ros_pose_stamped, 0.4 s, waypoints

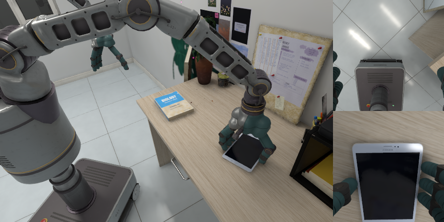R 225 -1000 27, 1 1 -100, 44 90 1, 131, tips 0 -81 232, 37 78 234, 0 78 235, -37 78 235. L 646 -90 215, 0 0 -100, 0 -100 0, 202, tips 0 120 232, 37 -117 234, 0 -117 234, -37 -117 234. Camera -424 -939 747, 73 33 -60, 31 -94 -13
right_pose: {position: {x: 0.2246, y: -0.9996, z: 0.0275}, orientation: {x: 0.227, y: 0.974, z: 0.005, w: 0.004}}
right_gripper: {position: 0.1306}
right_thumb: {thumb_x: 0.0000, thumb_y: -0.0808, thumb_z: 0.2316}
right_index: {index_x: 0.0368, index_y: 0.0780, index_z: 0.2344}
right_middle: {middle_x: 0.0000, middle_y: 0.0781, middle_z: 0.2346}
right_ring: {ring_x: -0.0368, ring_y: 0.0783, ring_z: 0.2347}
left_pose: {position: {x: 0.6465, y: -0.0898, z: 0.2148}, orientation: {x: -1.000, y: 0.000, z: 0.001, w: 0.001}}
left_gripper: {position: 0.2017}
left_thumb: {thumb_x: 0.0000, thumb_y: 0.1196, thumb_z: 0.2318}
left_index: {index_x: 0.0368, index_y: -0.1169, index_z: 0.2345}
left_middle: {middle_x: 0.0000, middle_y: -0.1169, middle_z: 0.2345}
left_ring: {ring_x: -0.0368, ring_y: -0.1169, ring_z: 0.2345}

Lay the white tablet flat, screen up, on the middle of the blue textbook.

right_pose: {position: {x: 0.1196, y: -0.8901, z: 0.0234}, orientation: {x: 0.261, y: 0.965, z: 0.009, w: 0.003}}
right_gripper: {position: 0.1149}
right_thumb: {thumb_x: 0.0000, thumb_y: -0.0769, thumb_z: 0.2318}
right_index: {index_x: 0.0369, index_y: 0.0764, index_z: 0.2345}
right_middle: {middle_x: 0.0000, middle_y: 0.0763, middle_z: 0.2346}
right_ring: {ring_x: -0.0369, ring_y: 0.0765, ring_z: 0.2348}
left_pose: {position: {x: 0.6463, y: -0.0896, z: 0.2149}, orientation: {x: -1.000, y: 0.000, z: 0.000, w: 0.000}}
